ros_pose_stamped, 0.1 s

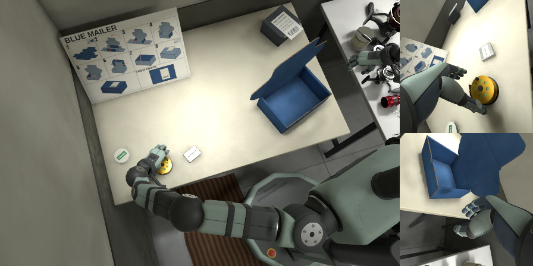R 381 -362 144, -1 0 -100, 77 64 -1, 33, tips 12 17 104, 18 62 105, 3 62 105, -11 63 102. L 489 432 60, 0 0 -100, -56 83 0, 81, tips 12 10 103, 18 -87 105, 3 -90 106, -10 -90 102. Base. Camera 195 436 1291, 24 -15 -96, -53 -85 -1
right_pose: {position: {x: 0.3807, y: -0.3617, z: 0.1438}, orientation: {x: -0.424, y: -0.905, z: 0.004, w: 0.002}}
right_gripper: {position: 0.0329}
right_thumb: {thumb_x: 0.0124, thumb_y: 0.0168, thumb_z: 0.1043}
right_index: {index_x: 0.0177, index_y: 0.0621, index_z: 0.1053}
right_middle: {middle_x: 0.0029, middle_y: 0.0624, middle_z: 0.1049}
right_ring: {ring_x: -0.0107, ring_y: 0.0628, ring_z: 0.1021}
left_pose: {position: {x: 0.4893, y: 0.4318, z: 0.0604}, orientation: {x: -0.293, y: 0.956, z: -0.002, w: 0.002}}
left_gripper: {position: 0.0806}
left_thumb: {thumb_x: 0.0123, thumb_y: 0.0103, thumb_z: 0.1033}
left_index: {index_x: 0.0179, index_y: -0.0872, index_z: 0.1049}
left_middle: {middle_x: 0.0030, middle_y: -0.0897, middle_z: 0.1057}
left_ring: {ring_x: -0.0102, ring_y: -0.0898, ring_z: 0.1022}
base: {forward: 0.0000, left: 0.0000, turn_left: 0.000}

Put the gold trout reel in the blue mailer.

right_pose: {position: {x: 0.3811, y: -0.3615, z: 0.1439}, orientation: {x: -0.424, y: -0.905, z: 0.004, w: 0.002}}
right_gripper: {position: 0.0330}
right_thumb: {thumb_x: 0.0126, thumb_y: 0.0166, thumb_z: 0.1043}
left_pose: {position: {x: 0.4874, y: 0.4315, z: 0.0513}, orientation: {x: -0.288, y: 0.958, z: 0.002, w: -0.002}}
left_thumb: {thumb_x: 0.0124, thumb_y: 0.0106, thumb_z: 0.1035}
left_index: {index_x: 0.0179, index_y: -0.0892, index_z: 0.1047}
left_middle: {middle_x: 0.0031, middle_y: -0.0899, middle_z: 0.1057}
